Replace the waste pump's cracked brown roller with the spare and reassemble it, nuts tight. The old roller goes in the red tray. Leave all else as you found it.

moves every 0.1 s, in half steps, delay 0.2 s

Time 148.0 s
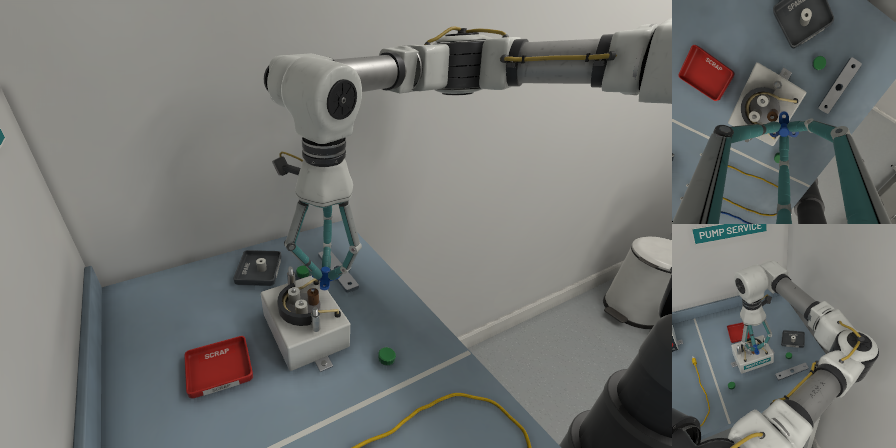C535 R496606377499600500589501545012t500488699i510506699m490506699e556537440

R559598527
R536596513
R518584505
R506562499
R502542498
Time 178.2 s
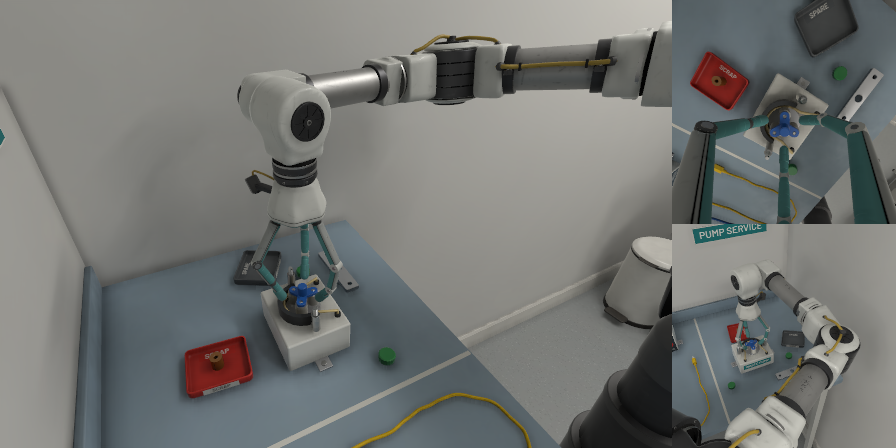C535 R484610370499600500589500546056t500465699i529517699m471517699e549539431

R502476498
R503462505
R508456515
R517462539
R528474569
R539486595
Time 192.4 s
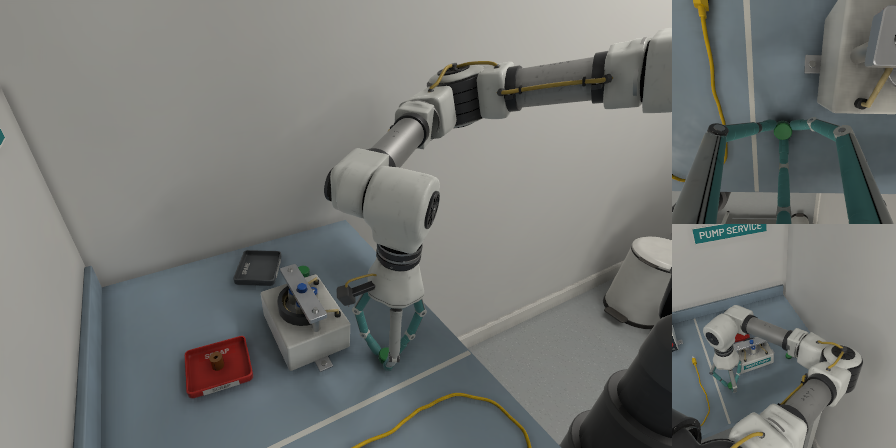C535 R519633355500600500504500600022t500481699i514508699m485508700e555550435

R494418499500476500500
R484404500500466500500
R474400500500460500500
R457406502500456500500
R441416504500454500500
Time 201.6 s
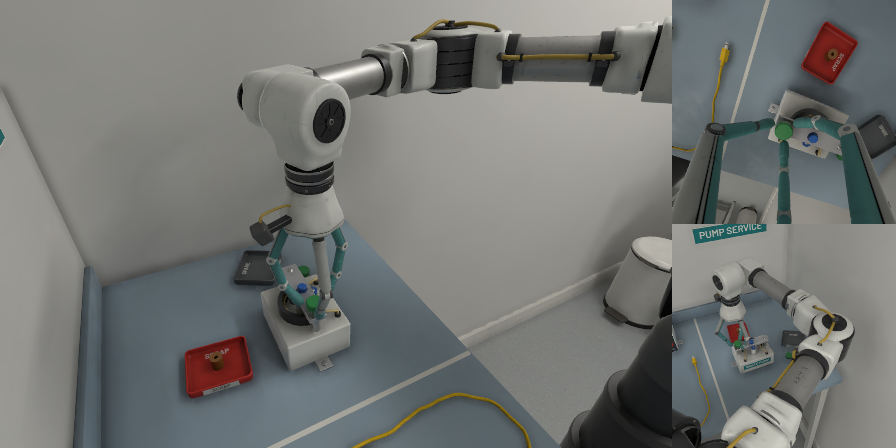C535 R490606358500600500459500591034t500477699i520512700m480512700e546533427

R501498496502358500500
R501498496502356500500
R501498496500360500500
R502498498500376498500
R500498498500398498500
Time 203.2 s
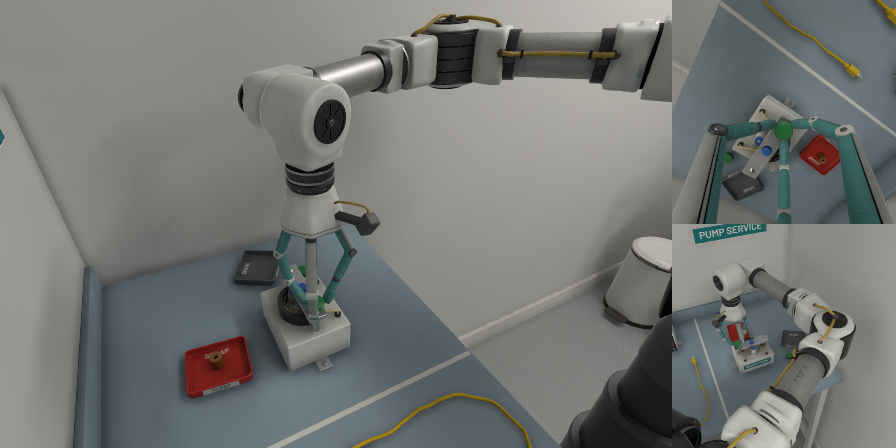C535 R490607358500600500413500451026t500481700i517510700m483510700e546531428

R501498496500610500500t500512496i484492494m514490494
R501498496500622500500t500515495i481490492m517488493
R501498496500630500500t500514495
R501498496500634500500i481492493
R500498498500636500500t500513496
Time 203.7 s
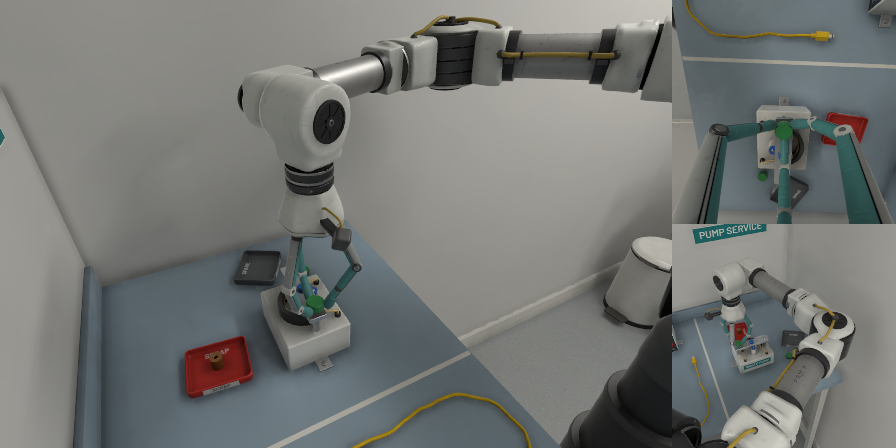C535 R490607359500600500401500512023t500482699i516508700m485509699e546531427

R500498498500636500500
R500498498500636500500
R502498498500634500500
R503498496500634500500
R503498496500634500500
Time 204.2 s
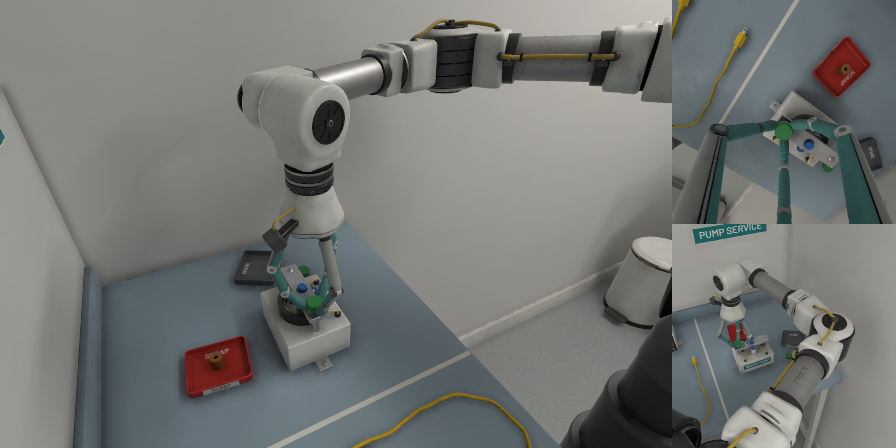C535 R490607359500600500455500589022t500483699i515509699m485509699e546533427

R501498496500636500500
R501498496502636500500e502518498
R501498496502636500500
R503498496500634500500
R502498498500634500500
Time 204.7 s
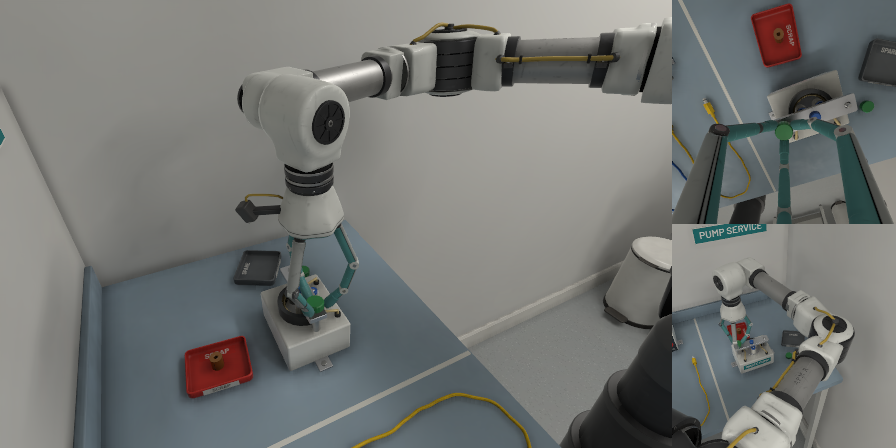C535 R490607359500600500549500587022t500483699i515509699m485509699e546534427

R502498498500634502500
R501498496500636500500
R501498496500636500500
R501498496500636500500
R501498496502634500500
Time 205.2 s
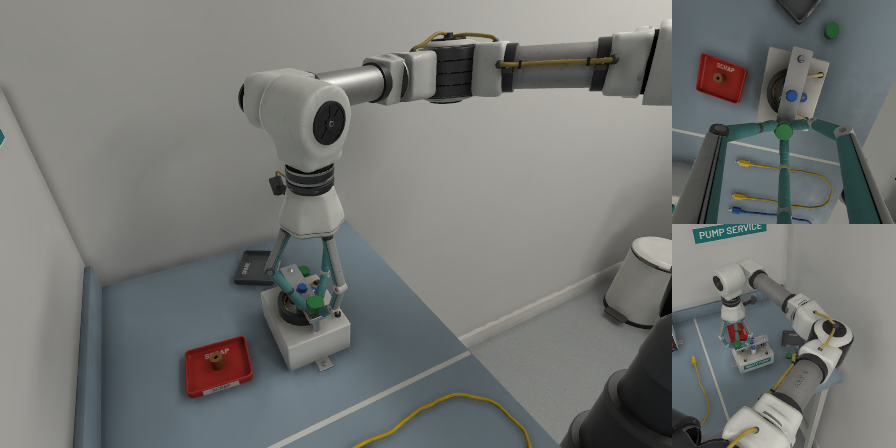C535 R490607359500600500600500507022t500483699i515509699m485509699e547537427

R501498496502634500500
R501498496500636500500
R500498498500636500500
R500498498500636500500
R501498496500634500500
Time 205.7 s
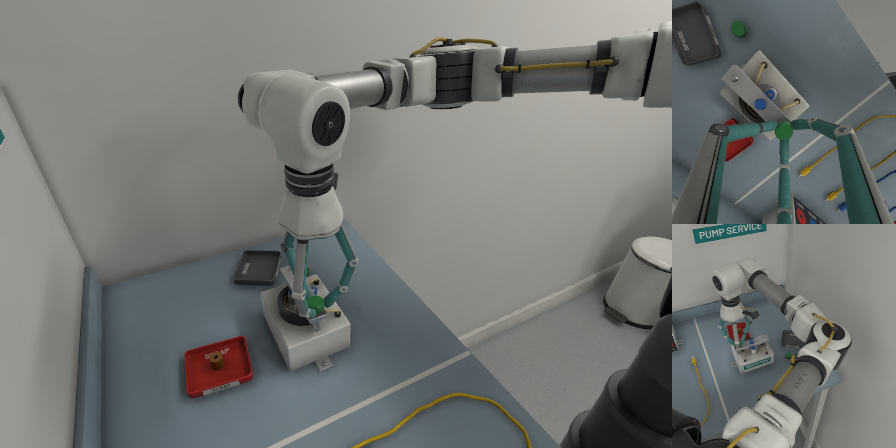C535 R490607359500600500561500421022t500483699i515509699m485509699e547540426

R501498496500632502500
R502498498500618502500
R500498498500596500500
R500498498500562500500
hold
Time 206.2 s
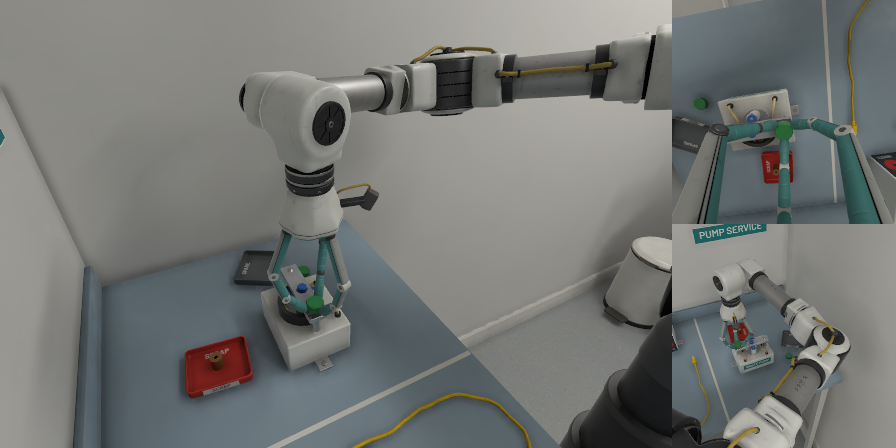C535 R490607359500600500470500405022t500483699i515509699m485509699e547543426

hold
Ri481492493m516487493
hold
hold
R501498496500482500500t500506498i490496497m508494497
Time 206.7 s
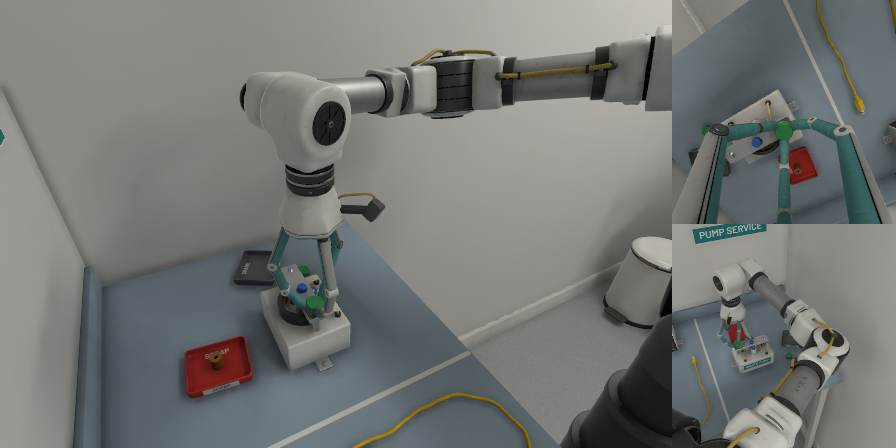C535 R490607359500600500445500416022t500483699i515509699m485509699e547544426

R501498496500462500500t500501500i500499500m500501500
R500498498502426500500t500499500i501500500m500501500
R500498498502398500500t500499500i502500500m499501500
R500498498502376500500t500498500i502500500m499501500
R503498496500370500500t500497500i502501500m498502500
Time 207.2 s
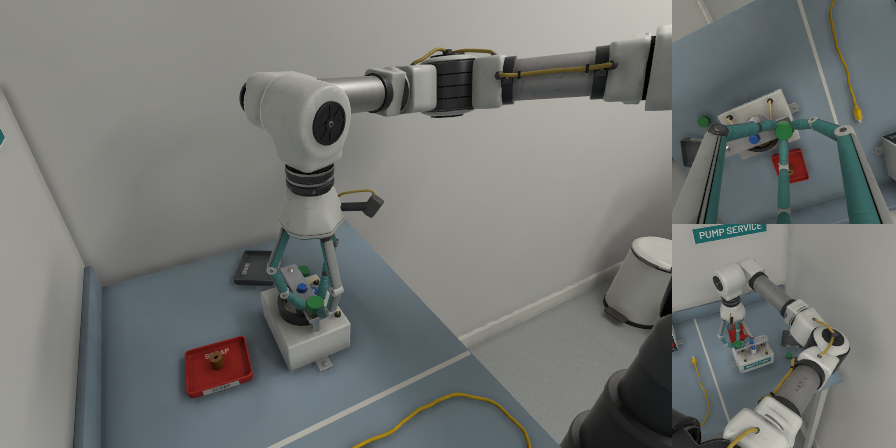C535 R490607358500600500462500407026t500481699i516510700m483509700e547543426

R502498498500366500500
R503498496500366498500t500499500i502501500m498501500
R503498496502366500500
R501498496502366500500
R501496496500368500500t500499500m499500500
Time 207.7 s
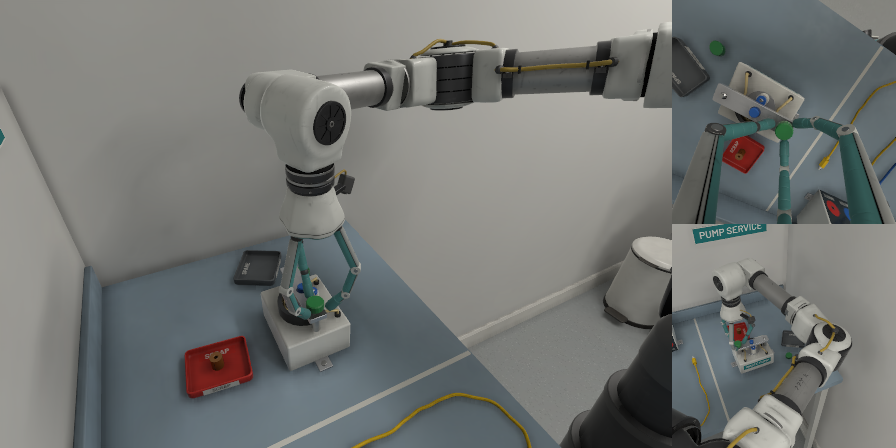C535 R490607359500600500552500414032t500478699i519511700m481511700e547540427

R500498498500368500500
R502498498500366500500
R502498498500366500500
R503498496500366500500
R501498496502366500500
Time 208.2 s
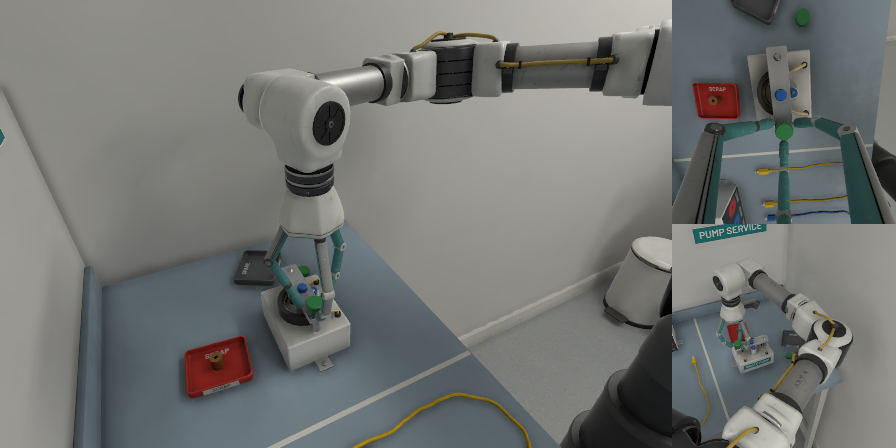C535 R490607359500600500600500495034t500477699i520512700m480511700e547537427

R500498498502366500500
R500498498502366500500
R502498498500368500500
R502498498500368500500
R501498496500366500500
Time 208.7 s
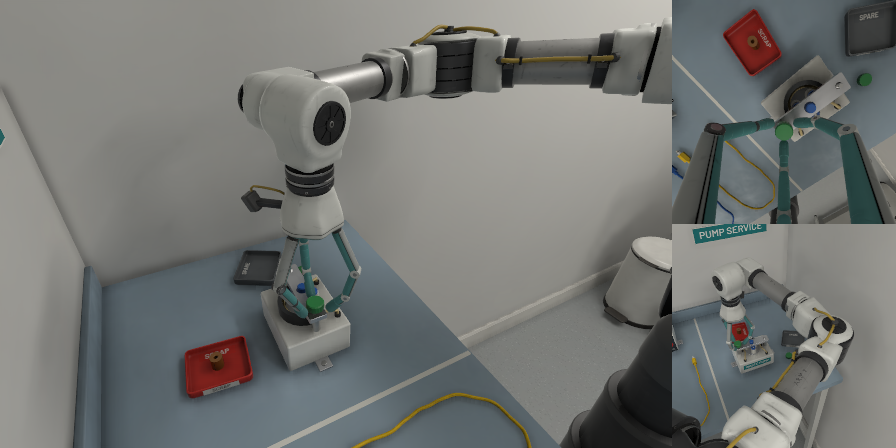C535 R490607359500600501560500580034t500477699i520512700m480511700e546535427

R501498496500366500500
R501498496500366498500
R502498498502366498500
R502498498502366500500
R500498498500366500500
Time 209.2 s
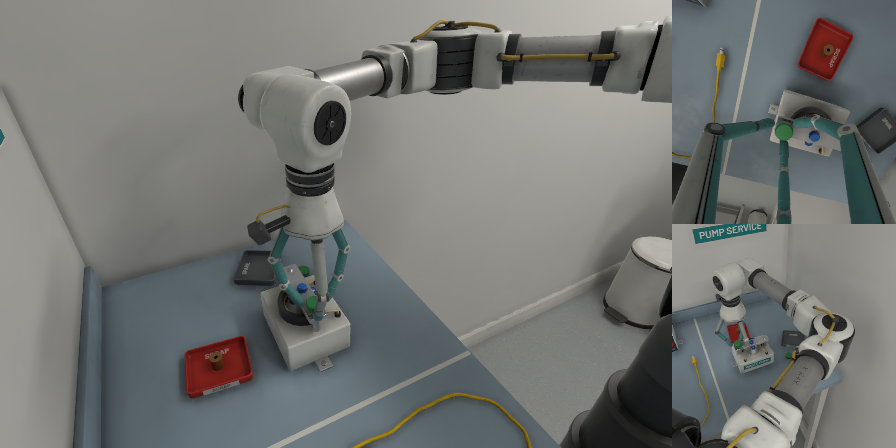C535 R490607358500600500467500595034t500477699i520512700m480511700e546533427

R501498496500368500500
R501498496500368500500
R501498496500368500500
R500498498500368500500
R502498498502384500500
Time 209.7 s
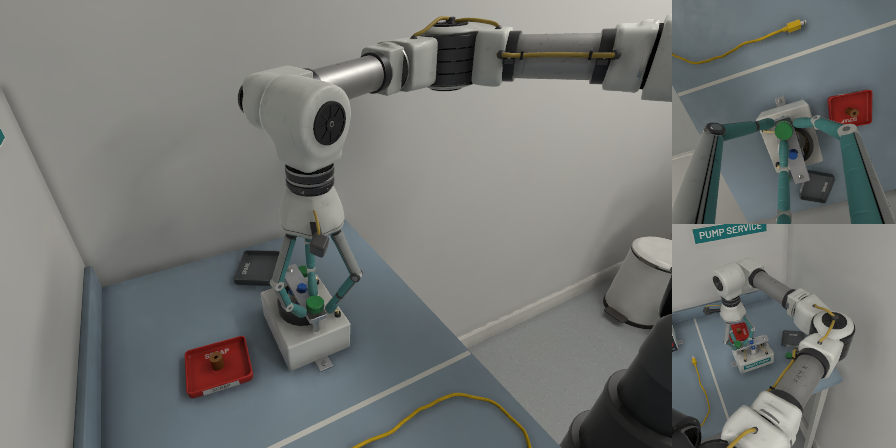C535 R490607359500600500403500526034t500477699i520512700m480511700e546531427

R502498498502404500500
R503498496502440500500
R501498496500470498500
hold
hold
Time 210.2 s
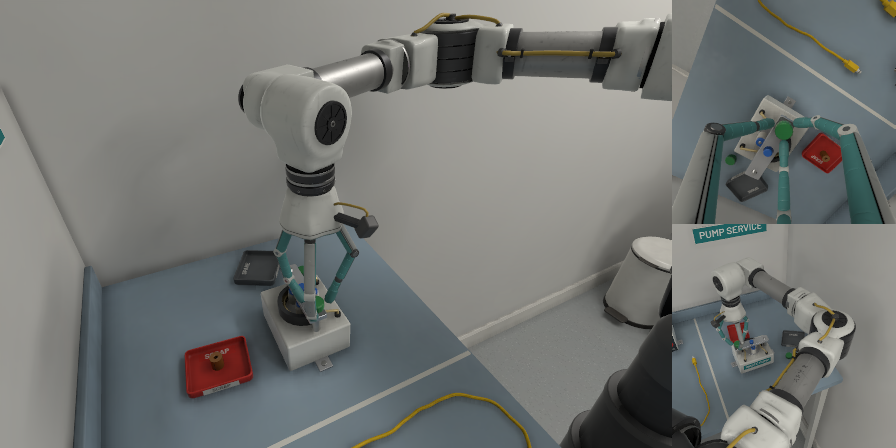C535 R490607359499600500413500450034t500477699i520512700m480511700e546530427

R502498498500500500500
hold
hold
R501498496500504500500t500504501i495497500m505497500
R501498496500510500500
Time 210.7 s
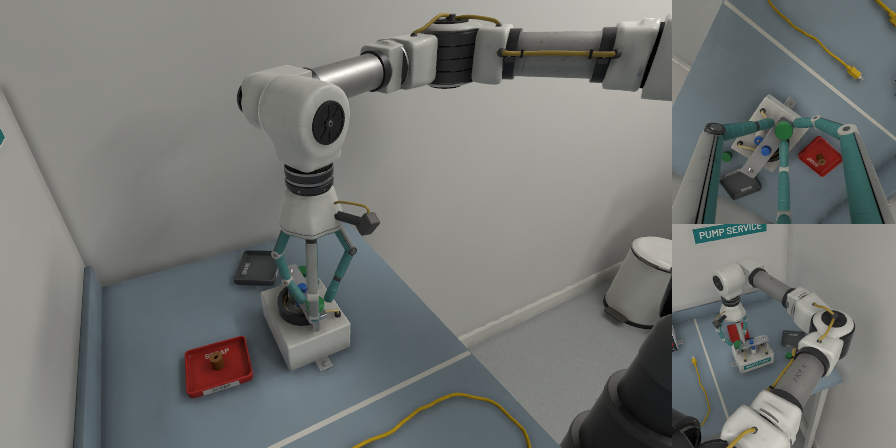C535 R490607359500600500416500446034t500477699i520512700m480511700e546530427

R501498496500524500500t500505500i495497500m505497500
R502500498500538500500t500507500i494497500m501500500
R502500498500562500500t500506498i493496498m507496498
R502500498500586500500t500511496i486493494m513491494
R500500498502608500500m514490495
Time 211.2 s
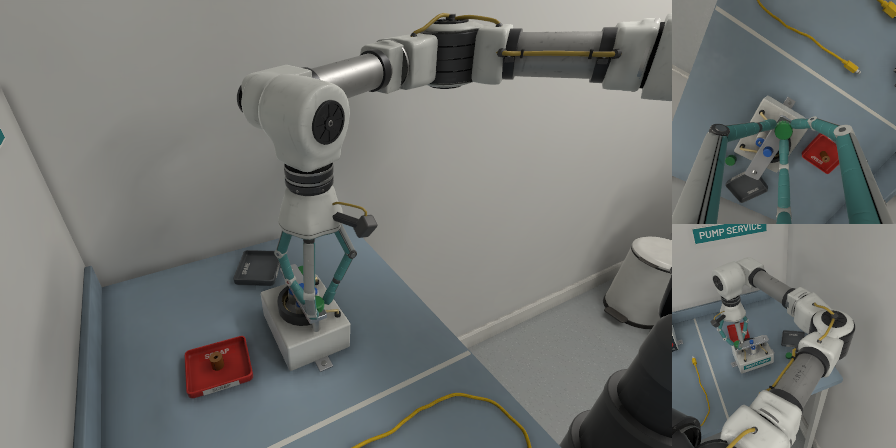C535 R490607358500600500410500456025t500481700i516509701m484510700e546530427

R500498498502624500500t500509497i486493494m512491495
R501498496500632502500
R501498496500634502500i485494495
R500498498500634502500
R500498498500634500500
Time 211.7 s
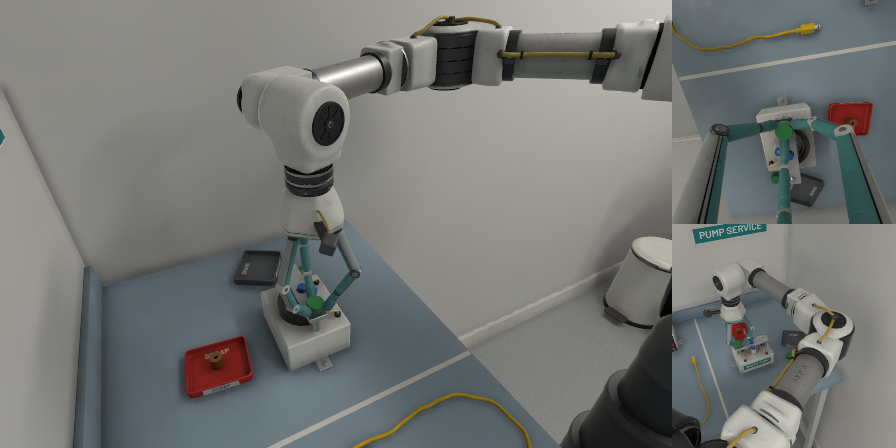C535 R490607359500600500405500531023t500483699i516508699m485509699e546531427

R501498496500636500500
R501498496500636500500
R503498496500636500500
R502498498500634500500
R502498498500634502500e502514502
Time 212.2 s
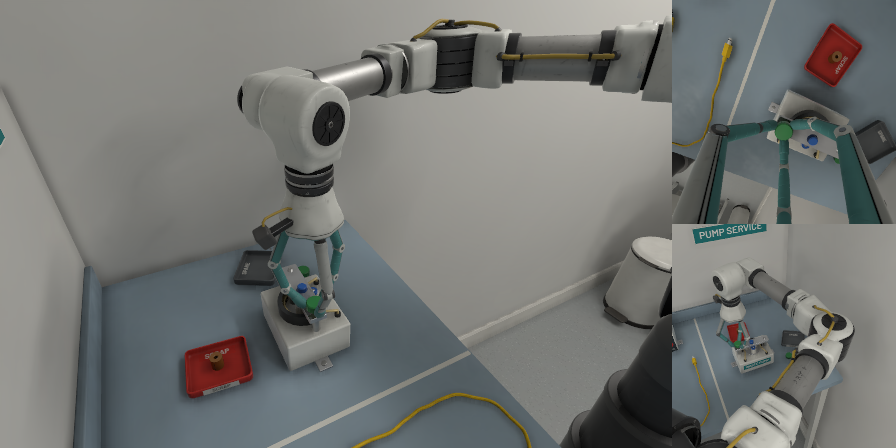C535 R490607359500600500473500596023t500482699i515509699m485509699e546533427

R500498498500634502500
R501498496500636500500
R501498496500636500500
R501498496500636500500
R503498496500634500500
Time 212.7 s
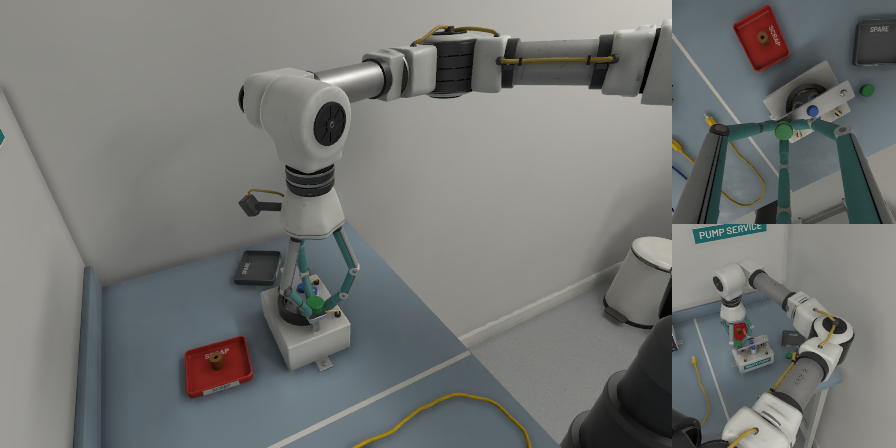C535 R490607359500600500565500576023t500483699i515509699m485509699e546535427

R503498496500634500500
R501498496500636500500
R501498496500636500500i486495495
R501498496500636500500
R501498496500634500500
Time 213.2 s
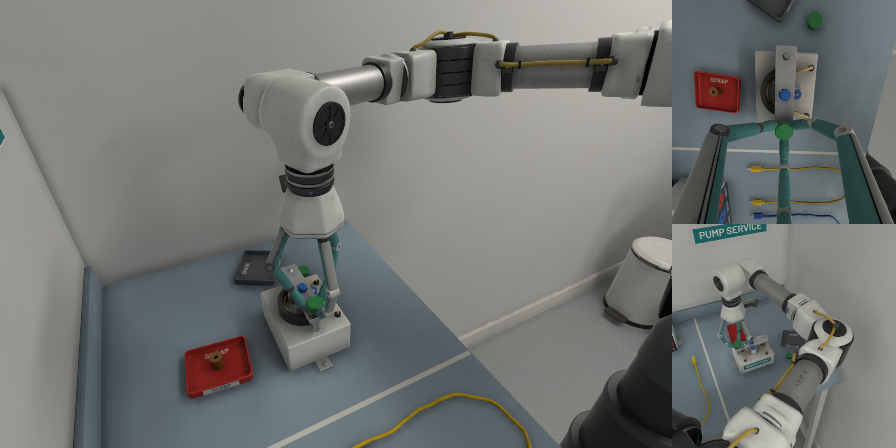C535 R490607359500600500599500487023t500483699i515509699m485509699e547537427

R501498496500634500500
R501498496500634500500
R503498496500636500500t500510497i483494495m514490495e503520496
R501498496500636500500t500509497i485495495m512492495
R500498498500632500500
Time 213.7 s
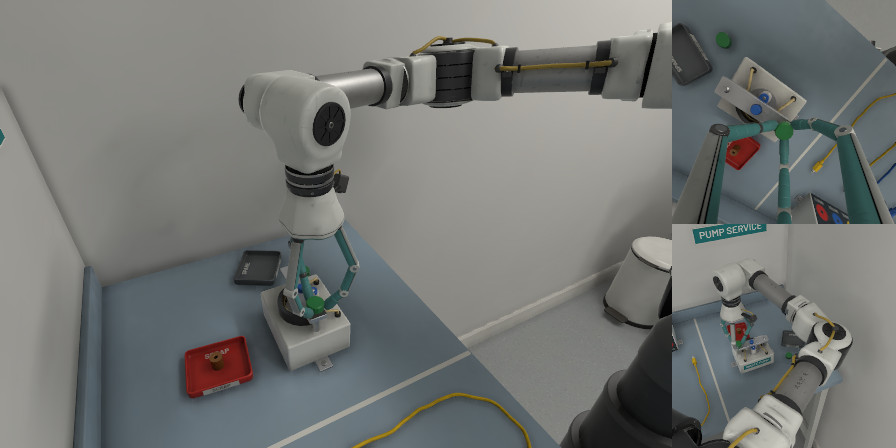C535 R490607359500600500553500415023t500483699i515509699m485509699e547539427

R500498498500618500500
R500498498500596500500
R500498498500562500500
hold
hold
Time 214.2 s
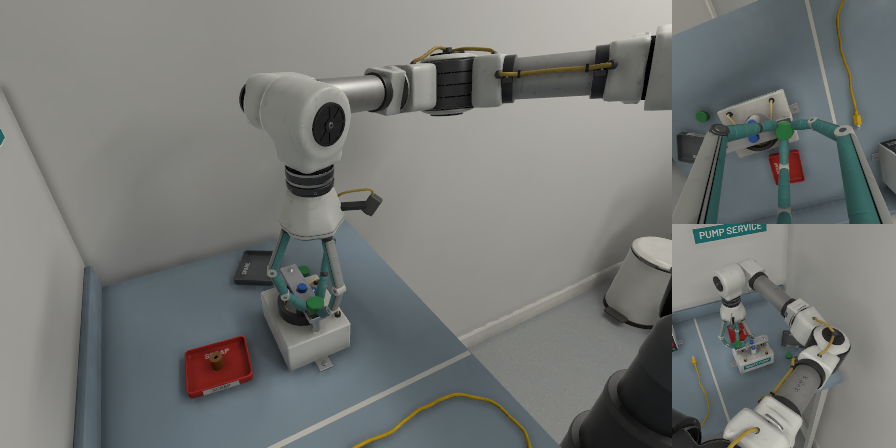C535 R490607359500600500457500410023t500482699i515509699m485509699e547543426

hold
hold
R501498496502482500500t500507498i489496496m509494497
R501498496502462500500t500502499i496499499m503498499
R501496496500426500500t500499500i501500500m499500500
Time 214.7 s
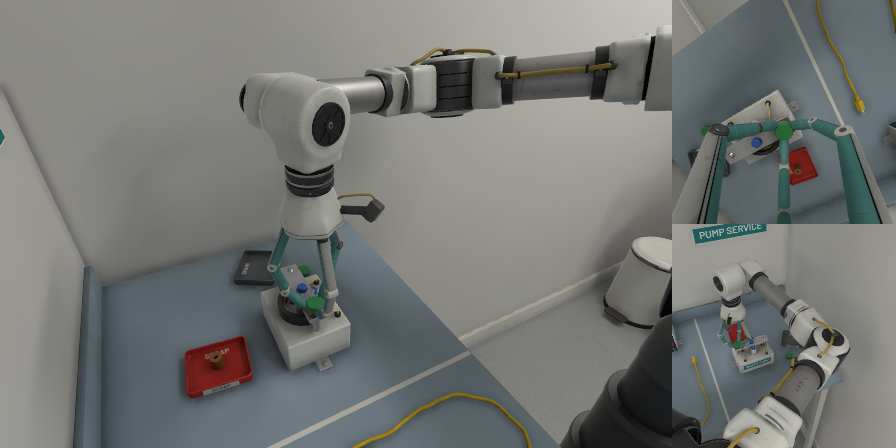C535 R490607359500600500445500416023t500482699i515509699m485509699e547543426

R500496498500398500500t500499500m500501500
R500498498500376500500t500499500i502501500m499502500
R502498498500370500500t500498500i502501500m499502500
R503498496500366500500t500497500i502501500m498502500
R502498498500366500500t500498500i503501500
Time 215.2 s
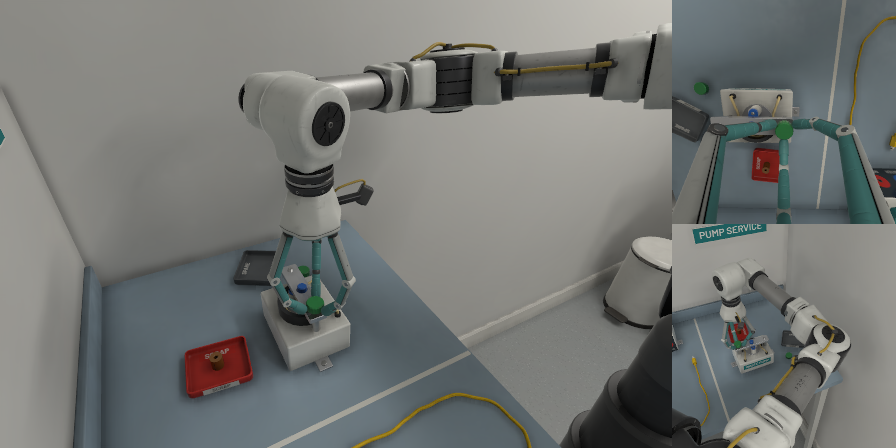C535 R490607359500600500506500400027t500480699i517511700m483510699e547541426

R500498498502366500500m498501500
R501498496502366500500
R501498496502366500500t500499500
R503500496500366500500
R502498498500368500500
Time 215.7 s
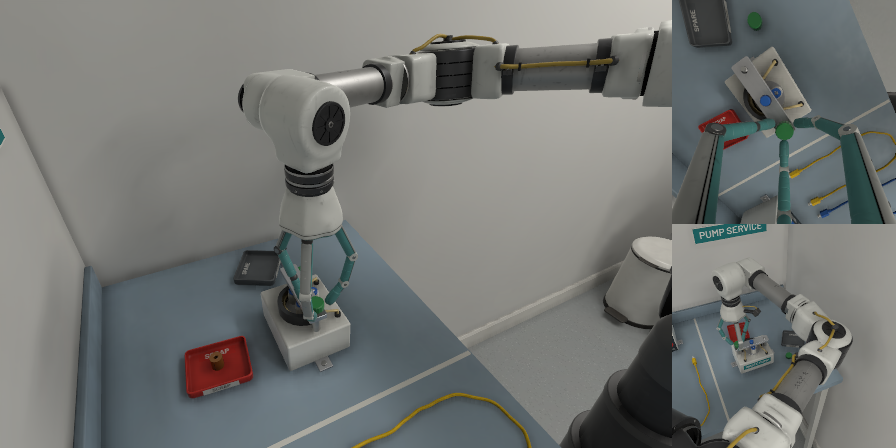C535 R490607359500600500586500449033t500478699i520512700m480512699e547538427

R502498498500368500500
R500498498500366500500
R501498496500366500500
R500498498500366500500
R503498496500368500500
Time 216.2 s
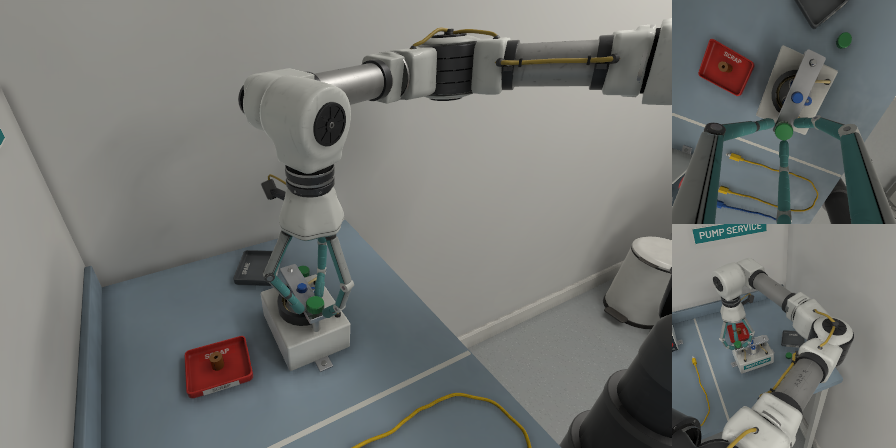C535 R490607359500600500591500542034t500477699i520512700m480512699e547536427

R502498498502366500500
R503498496502366500500
R501498496500366500500
R501498496500366500500
R500498498500368500500
